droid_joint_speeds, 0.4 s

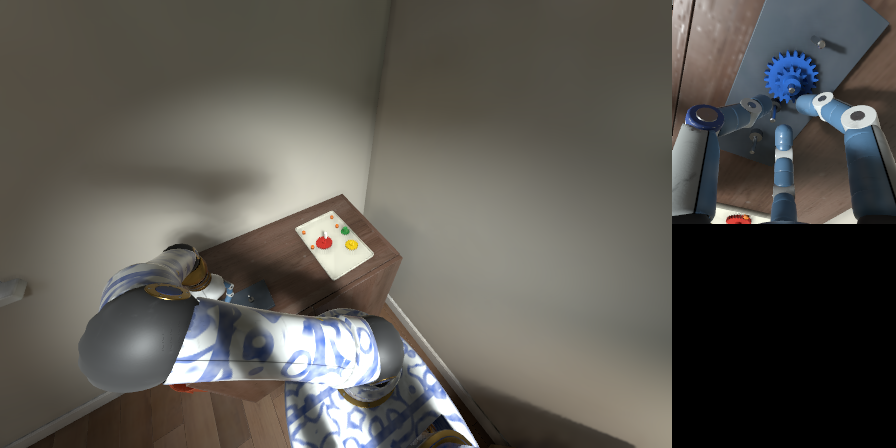R joints -73 46 -49 106 45 51 2, 420 275 69, -2 1 -100, 100 0 -2, 26, tips 0 -21 147, 18 11 147, -18 11 147. Torso joints 532. Base. Camera 7 111 754, 57 -34 -75, -51 -86 0

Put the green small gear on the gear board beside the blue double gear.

[0.29, -0.19, -0.12, 0.29, -0.05, -0.08, -0.50, 0.81, 0.000, 0.000, 0.000, 0.000, 0.000, 0.000, 0.000, 0.000, 0.000, 0.000, 0.000, 0.000, 0.000]
